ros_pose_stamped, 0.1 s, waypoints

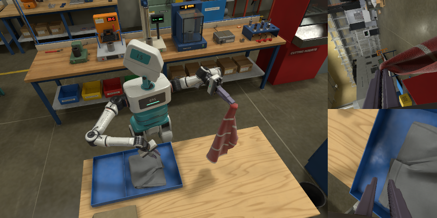R 419 -94 139, -4 42 -91, 6 -91 -42, 24. L 591 302 641, 97 15 -18, -19 6 -98, 4. Base. Camera 1180 -310 1386, -66 25 -70, 39 92 -4
right_pose: {position: {x: 0.4188, y: -0.0943, z: 0.1394}, orientation: {x: -0.976, y: -0.034, z: 0.011, w: 0.214}}
right_gripper: {position: 0.0238}
left_pose: {position: {x: 0.5910, y: 0.3025, z: 0.6409}, orientation: {x: -0.559, y: 0.525, z: -0.397, w: 0.504}}
left_gripper: {position: 0.0040}
base: {forward: 0.0000, left: 0.0000, turn_left: 0.000}

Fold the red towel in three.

right_pose: {position: {x: 0.4188, y: -0.0941, z: 0.1395}, orientation: {x: -0.976, y: -0.035, z: 0.011, w: 0.216}}
left_pose: {position: {x: 0.5960, y: 0.2877, z: 0.6408}, orientation: {x: -0.562, y: 0.522, z: -0.394, w: 0.507}}
left_gripper: {position: 0.0054}
base: {forward: 0.0000, left: 0.0000, turn_left: 0.018}
